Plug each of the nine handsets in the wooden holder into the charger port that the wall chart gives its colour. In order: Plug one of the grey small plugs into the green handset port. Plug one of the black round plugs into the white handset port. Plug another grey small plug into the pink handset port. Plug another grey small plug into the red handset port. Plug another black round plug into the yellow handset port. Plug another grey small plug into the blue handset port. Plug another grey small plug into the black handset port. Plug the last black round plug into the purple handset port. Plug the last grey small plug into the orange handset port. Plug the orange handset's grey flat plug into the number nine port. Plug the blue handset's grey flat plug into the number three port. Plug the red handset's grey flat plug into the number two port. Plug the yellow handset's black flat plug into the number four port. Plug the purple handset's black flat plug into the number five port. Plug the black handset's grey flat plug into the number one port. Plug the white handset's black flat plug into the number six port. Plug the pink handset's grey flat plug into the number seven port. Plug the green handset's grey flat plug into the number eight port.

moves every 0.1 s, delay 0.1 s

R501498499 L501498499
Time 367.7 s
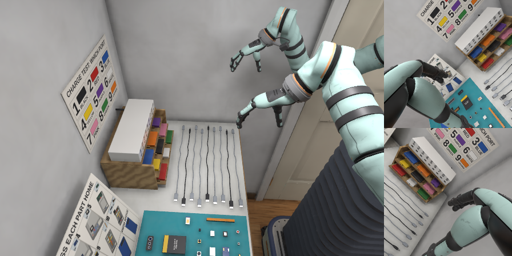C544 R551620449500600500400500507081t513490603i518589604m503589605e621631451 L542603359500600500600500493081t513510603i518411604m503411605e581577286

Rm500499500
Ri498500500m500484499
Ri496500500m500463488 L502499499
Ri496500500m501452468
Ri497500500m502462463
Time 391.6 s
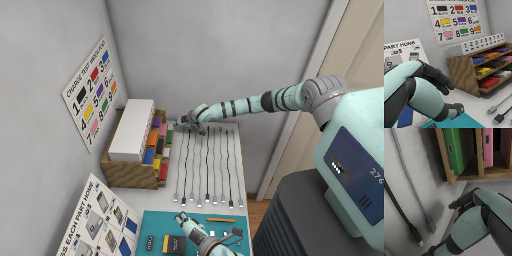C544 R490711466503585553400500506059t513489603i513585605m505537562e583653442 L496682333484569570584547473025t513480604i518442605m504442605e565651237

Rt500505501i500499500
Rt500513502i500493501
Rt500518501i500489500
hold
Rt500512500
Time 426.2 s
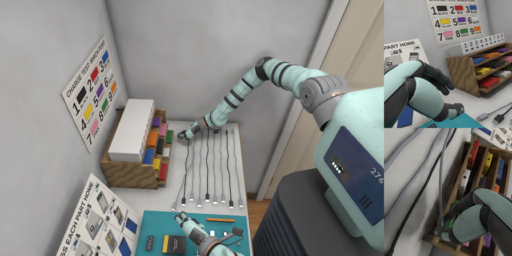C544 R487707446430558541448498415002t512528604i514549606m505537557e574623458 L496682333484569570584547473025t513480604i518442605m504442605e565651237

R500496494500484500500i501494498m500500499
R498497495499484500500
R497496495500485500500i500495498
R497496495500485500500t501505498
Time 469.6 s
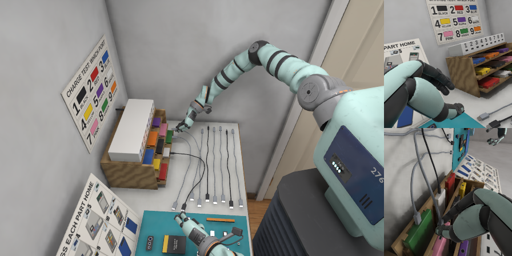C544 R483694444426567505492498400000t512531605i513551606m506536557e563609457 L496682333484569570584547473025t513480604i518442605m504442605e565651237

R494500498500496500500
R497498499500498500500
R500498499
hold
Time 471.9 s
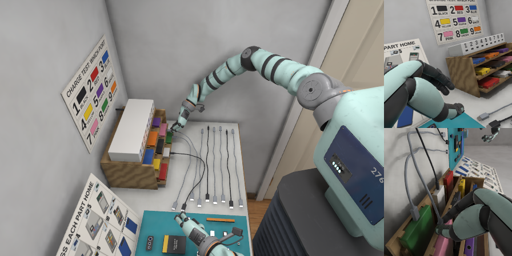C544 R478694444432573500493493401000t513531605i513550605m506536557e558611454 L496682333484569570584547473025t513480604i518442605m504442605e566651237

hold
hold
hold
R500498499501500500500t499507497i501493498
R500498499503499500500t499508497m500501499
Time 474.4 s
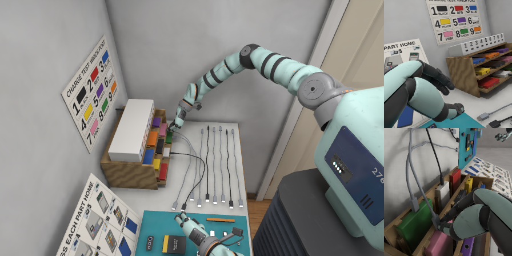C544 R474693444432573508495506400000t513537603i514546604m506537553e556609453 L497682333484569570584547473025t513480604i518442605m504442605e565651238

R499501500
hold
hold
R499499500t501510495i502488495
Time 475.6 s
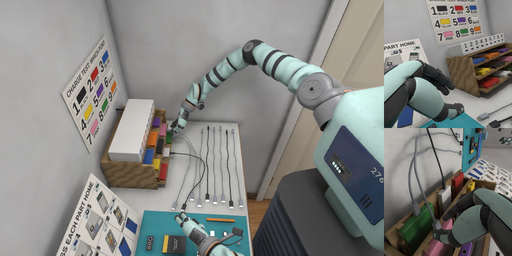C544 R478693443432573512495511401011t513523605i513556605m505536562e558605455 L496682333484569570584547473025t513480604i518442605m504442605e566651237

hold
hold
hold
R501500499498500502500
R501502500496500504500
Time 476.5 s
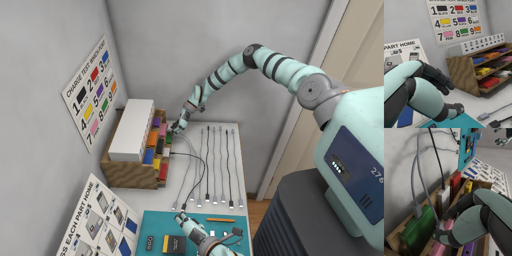C544 R478695443427568506494503400011t513523605i513556605m505536562e560612455 L496682333484569570584547473025t513480604i518442605m504442605e566651237

R501500499498500503500
R501499499
hold
Rt500503500i500497500
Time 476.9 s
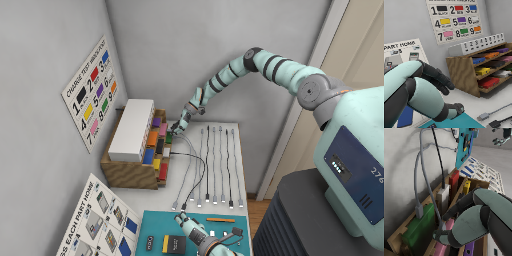C544 R478696443424565505494500400011t513523605i513556605m505536562e561613455 L496682333484569570584547473025t513480604i518442605m504442605e566651237

Rt500506500i500495500
hold
Rt499505500i500495500
Rt500505500i501495500
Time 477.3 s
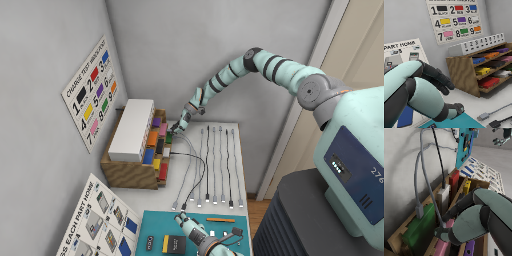C544 R478696443424565505494500400004t513528605i513551605m505536562e561613455 L496682333484569570584547473025t513480604i518442605m504442605e566651237

Rt500501500i501495500
Rt500503499i500497499
Rt501507497i501493497m500500498
Rt501510497i501493497m500500497
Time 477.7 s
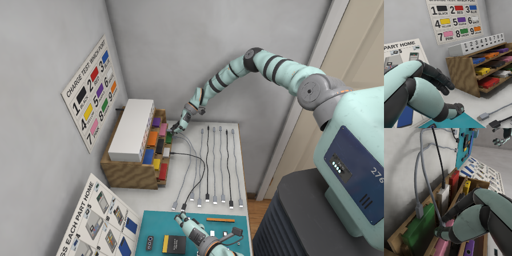C544 R478696443424565505494500400002t513528605i513549606m505536562e561613455 L496682333484569570584547473025t513480604i518442605m504442605e566651237

Rt501510497i501492497
Rm500500497
Rm500500497
hold
Rt501511497i502490497m500500497
R498497499t502518493i503483493
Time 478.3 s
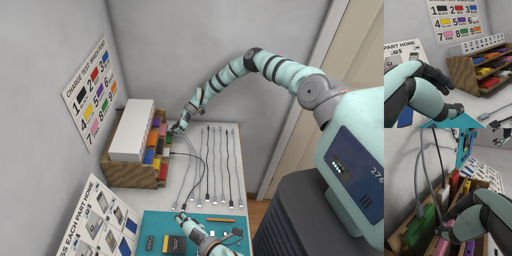C544 R478696443424565505494500400001t513529604i513549605m505537557e561613455 L496682333484569570584547473025t513480604i518442605m504442605e566651237

R495496499t502522491i504479491m500500498
R494495499m500500498
R494495499
R494497499m500501498
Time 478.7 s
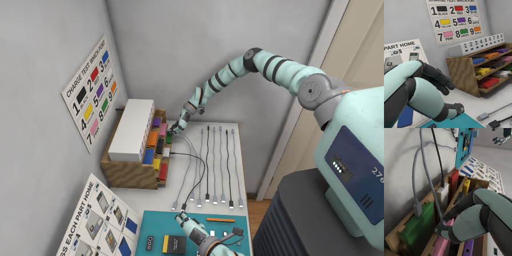C544 R476695443424565505494501400000t514531604i513548605m505537554e560613454 L497682333484569570584547473025t513480604i518442605m504442605e565651237

hold
R498498500
R497497500
R496498499
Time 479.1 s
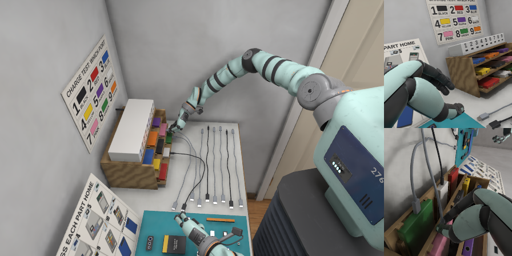C544 R475695443424565505494500400000t514533603i514545605m505538553e559614454 L496682333484569570584547473025t513480604i518442605m504442605e565651237

R496498500
R495498500
hold
hold
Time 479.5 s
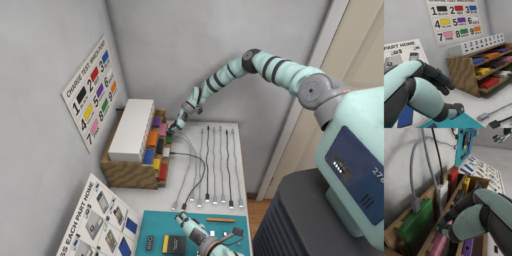C544 R475695443424565505494501400000t515533603i514545605m505538553e558614454 L497682333484569570584547473025t513480604i518442605m504442605e565651238

R496498499
hold
Rt499517492
Rt499515494i503485493
R498499499t498512496i502488495
R500499499t498509497i502490496
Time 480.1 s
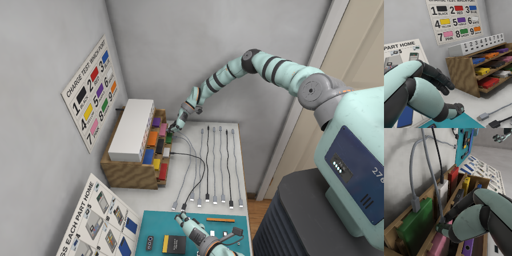C544 R474695443424565505494501400000t515533604i514545604m505538553e558614454 L496682333484569570584547473025t513480604i518442605m504442605e565651238

R501498499t498508497i502492497
R502498499t498507497i501493497
R503498499t498506498i501494498
R504498499i500495498
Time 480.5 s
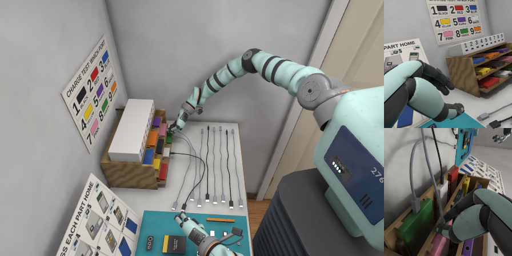C544 R475695443424565505494500400000t513532604i514546605m505538553e559614454 L496682333484569570584547473025t513480604i518442605m504442605e565651237

R504498499t499505498
R504498499i501495498
hold
hold
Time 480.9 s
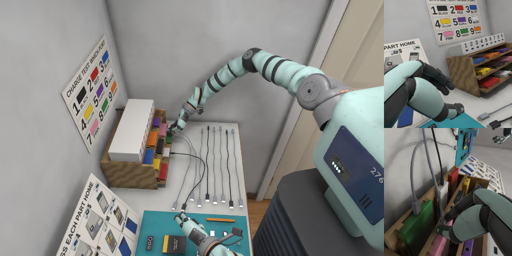C544 R476695443424565505494501400000t512532604i514546605m505538553e560613454 L496682333484569570584547473025t513480604i518442605m504442605e566651237

Rt501504499i501496499
Rt500501500i500499500
Rt500499500i500501500
Rt500499500
Rt500498500i499502500
Rt500497500i499502500
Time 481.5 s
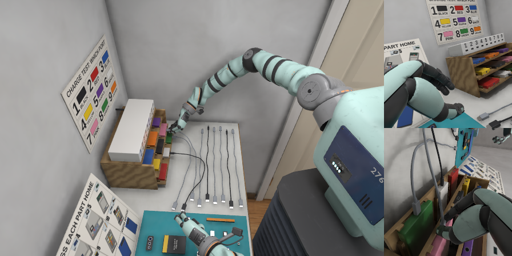C544 R476695443424565505494500400000t512530604i514548605m505538553e560613455 L496682333484569570584547473025t513480604i518442605m504442605e566651237

Rt500494500i499506500m500500501
Rt501494500i500506500m500501503
Ri500506500m500499506
Rm500499503
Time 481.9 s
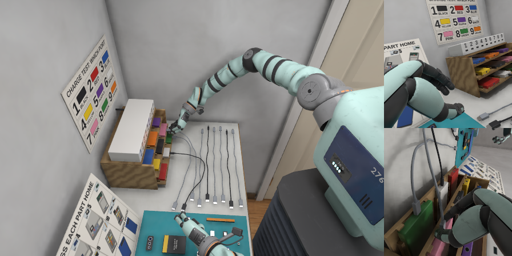C544 R476695443424565505494501400009t512524604i513554605m505538556e560613455 L496682333484569570584547473025t513480604i518442605m504442605e566651237

Rm500499506
Rt500499500i499501500
Rt500499501m500500504
hold
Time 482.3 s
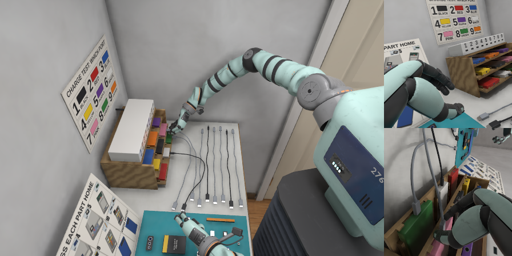C544 R476695443424565505494500400011t512523604i513556605m505537562e560613455 L496682333484569570584547473025t513480604i518442605m504442605e566651237

hold
R503496499
R505493499
R509489499
R512486499
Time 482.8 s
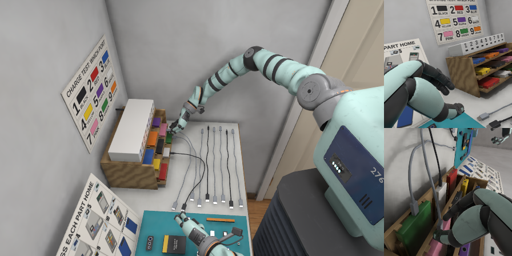C544 R478693443424565505494501400011t512523605i513556605m505537562e562611456 L496682333484569570584547473025t513480604i518442605m504442605e566651237

R514486499500501500500
R515488498500504501500
R515492498500509501500
R514496498500514501500
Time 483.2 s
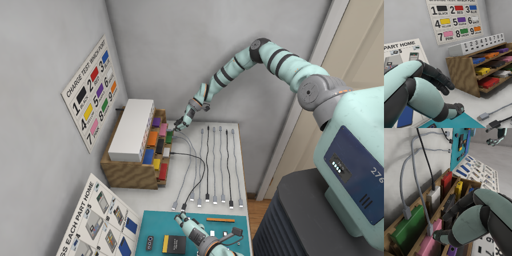C544 R483688443424565511486501401011t512523605i513556605m505537562e567604459 L496682333484569570584547473025t513480604i518442605m504442605e566651237

R514498499501517501500
R513499500501517502500
R512499501501517501500e524510506
R511498502500516501500e520511504
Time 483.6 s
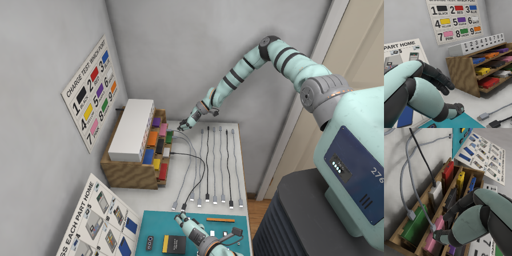C544 R489688444429563531461502408011t512523605i513556605m505537562e577606461 L496682333484569570584547473025t513480604i518442605m504442605e565651237

R510498501500516501500e510504502
R509499502501517501500e499495500
R510501504502518501500
R510499505502518501500
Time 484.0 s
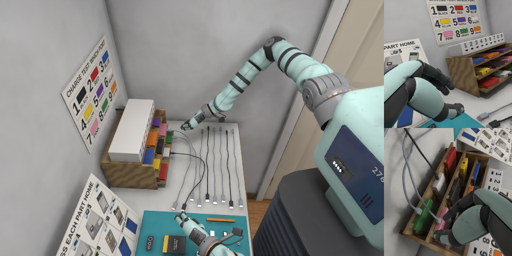C544 R493688445438562548440501420011t512523605i513556605m505537562e578604461 L496682333484569570584547473025t513480604i518442605m504442605e566650238

R510500505501518501500
R510499505501518501500
R510499504501518501500
R511499504501518501500
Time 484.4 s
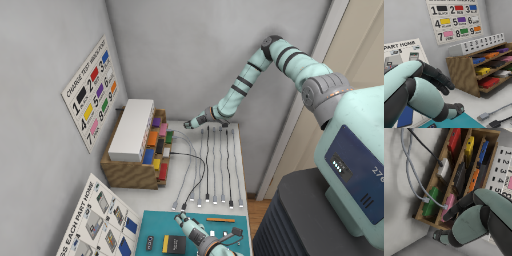C544 R498689448453561564420501440011t512523605i513556605m505537562e577605461 L496682333484569570584547473025t513480604i518442605m504442605e566650238

R512501504502518501500
R513504504502519501500
R515507504501519501500
R515509504501518501500
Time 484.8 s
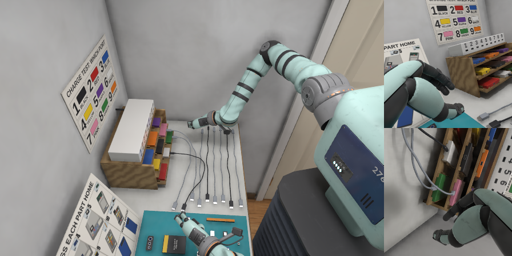C544 R504691451472559575407501464011t512523605i513556605m505537562e576611460 L496682333484569570584547473025t513480604i518442605m504442605e566650238

R515512505501518501500
R514515506501518501500
R512517507501517501500
R510517507501517500500
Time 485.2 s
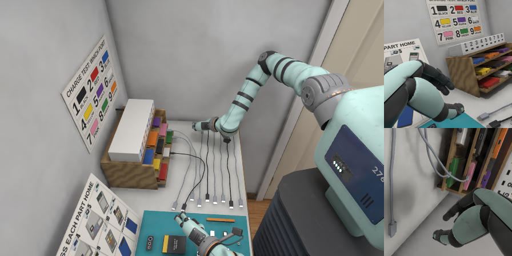C544 R510699454492558581400500490011t512523605i513556605m505537562e576621458 L496682333484569570584547473025t513480604i518442605m504442605e566650238

R508517507501514500500
R506518507501509500500
R504517506501505501500
R503515505501503501500
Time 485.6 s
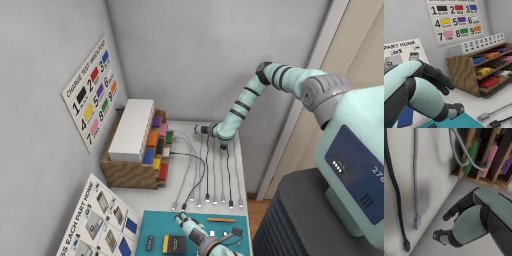C544 R513707457505557582400500506011t512523605i513556605m505537562e576630455 L496682333484569570584547473025t513480604i518442605m504442605e566650238

R503511503500502500500
R502506501
R501503500
hold
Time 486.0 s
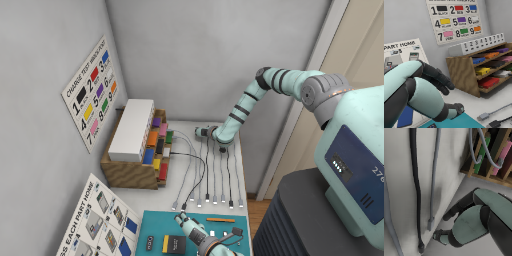C544 R513711458506557582400500508011t512523605i513556605m505537562e576633454 L496682333484569570584547473025t513480604i518442605m504442605e566650238

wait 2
R501498500
R501499500
R502500500
R502502500
R502503500
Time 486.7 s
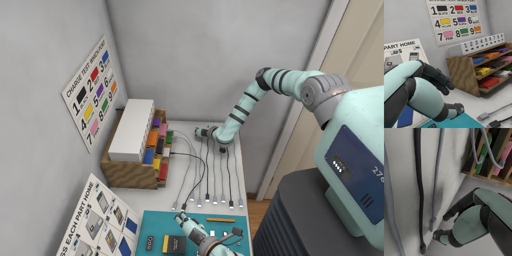C544 R514712458506557582400500508011t512523605i513556605m505537562e576634453 L496682333484569570584547473025t513480604i518442605m504442605e566650238

R501503499
R501503499
R501503499500499500500
R501502499
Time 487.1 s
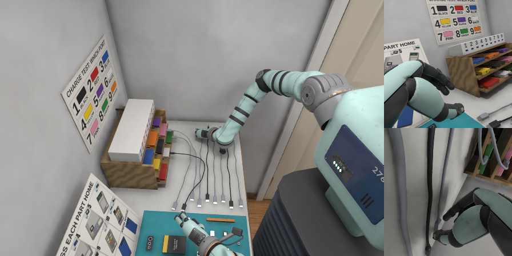C544 R514714459506557582400500507011t512523605i513556605m505537562e576635453 L496682333484569570584547473025t513480604i518442605m504442605e566650238

R501502499
R501502500
R501498499
Rt502500500
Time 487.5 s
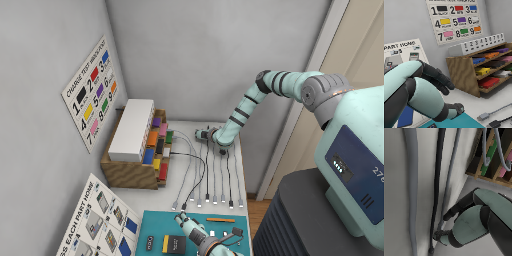C544 R514715458506557582400500507011t511523605i512556605m505537562e576636452 L496682333484569570584547473025t513480604i518442605m504442605e566650238

hold
R501498500
hold
hold
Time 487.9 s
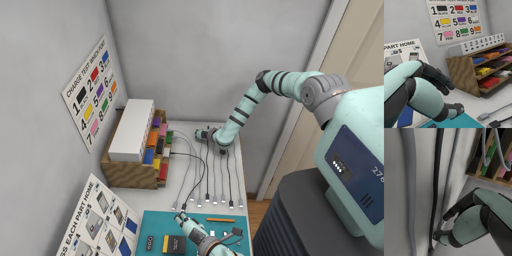C544 R514715458506557582400500507011t512523605i512556605m505537562e576636453 L496682333484569570584547473025t513480604i518442605m504442605e566650238

Rt501503500i500499501
Rt500506500i500496501
hold
R501499500t501506500i501493500
Rt500506499i501491499
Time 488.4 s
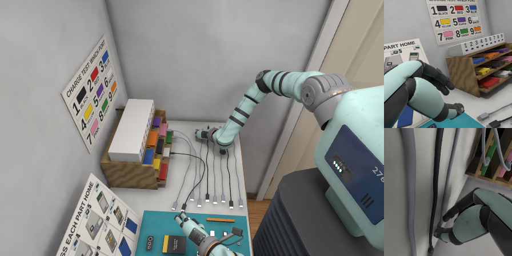C544 R514715458506557582400500507005t512528605i513553606m505537562e576636453 L496682333484569570584547473025t513480604i518442605m504442605e566650238

Rt500505500i501491499
Rt500503500
Rt501505498i501492497
R502500500t501509497i502488496m500500497
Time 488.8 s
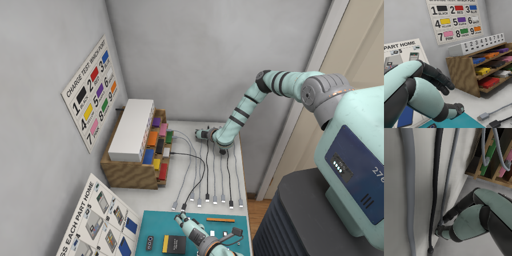C544 R514715458505557582400500507002t512529605i513550607m505537562e576636453 L496682333484569570584547473025t513480604i518442605m504442605e566650238

Rt501509496i502489496
R502500499t501510497i502488496
Rm500500497
hold
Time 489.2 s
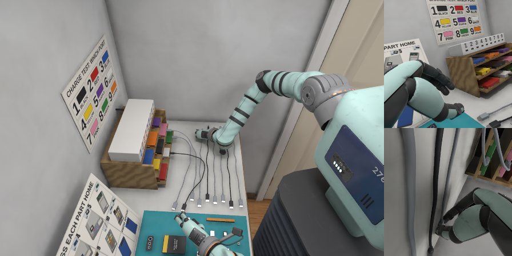C544 R514715459505557582400500507001t512530604i513550606m505537558e576636453 L496682333484569570584547473025t513480604i518442605m504442605e566650238

hold
R502498499m500500497
R502496499
R501494500t501508498i502490497
R501492500t501505498i501493498m500500498
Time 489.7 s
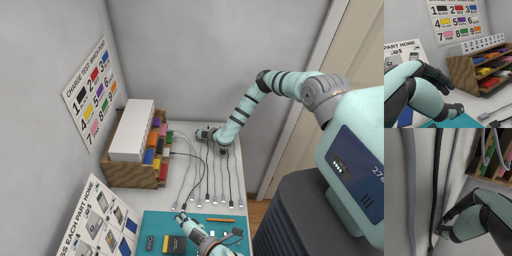C544 R514714458506557582400500507001t512530605i513550606m505537555e576635453 L496682333484569570584547473025t513480604i518442605m504442605e566650238

R501490499m500500501
R501488499500498500500t501506498
R501487499499495500500
R502487499499492500500
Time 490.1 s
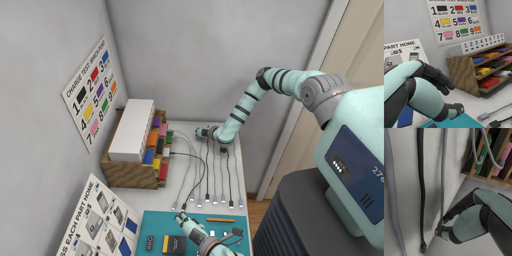C544 R514710458504557582400500504002t513529604i513550606m505537556e577631455 L496682333484569570584547473025t513480604i518442605m504442605e566650238

R502486500499490500500
R502484499499488500500
R503484497499486499500
R503484496499484499500
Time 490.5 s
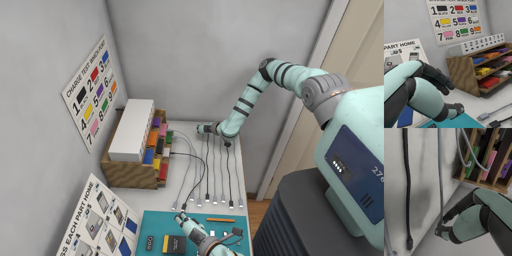C544 R514705458491559580401501488002t513529604i513550606m505537556e579621459 L496682333484569570584547473025t513480604i518442605m504442605e566650238

R503485496499483500500
R503487496499483500500t501508498i501492498
R503488495499483499500t501509498
R503488494498483499500i501490497m500500499
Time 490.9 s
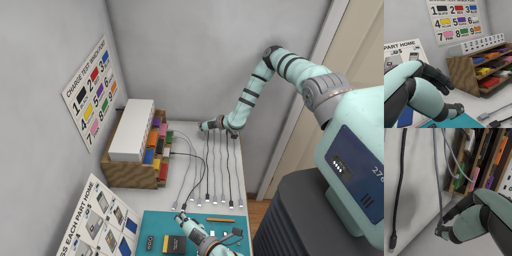C544 R514699456471560574407501463001t513530604i513550606m505537556e581610462 L496682333484569570584547473025t513480604i518442605m504442605e566650238

R502488493498483499500t501510497
R502488493499483499500i502489496m500500498
R500488492499483499500m500500498
R498488490498483499500
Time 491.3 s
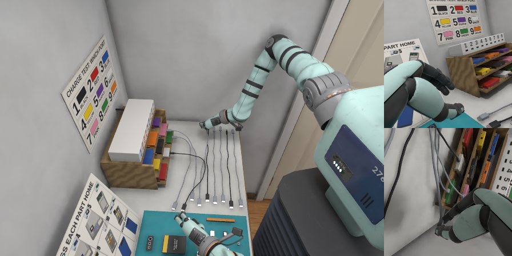C544 R514695453454562563420502440001t513530605i513549606m505537555e581601462 L496682333484569570584547473025t513480604i518442605m504442605e566650238

R496488487498483500500
R494489485499483500500
R492489483499483499500
R491489482498482499500
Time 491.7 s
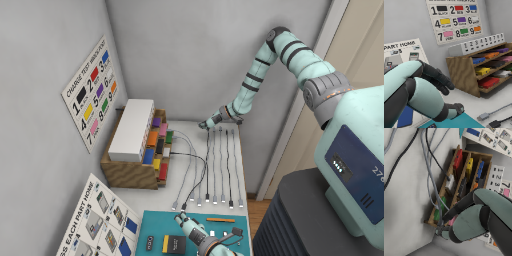C544 R511690447440564548438501422001t513530605i513549606m505537554e580595462 L496682333484569570584547473025t513480604i518442605m504442605e566650238

R491491480498482499500
R491492479498483499500
R491494477498483499500
R491495477499483500500
